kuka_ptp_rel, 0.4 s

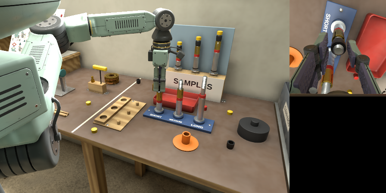R joints -42 110 87 91 70 93 23, 753 -55 899, -1 0 -100, 96 28 0, 32. Torso joints 572. Base. Camera 66 -329 1236, 79 39 -47, 44 -90 -1

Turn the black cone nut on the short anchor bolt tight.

PTP_REL {A1 -0.07, A2 1.39, A3 0.96, A4 0.13, A5 -1.05, A6 -1.02, A7 -47.60}
SET_torso({t1 -1.1})
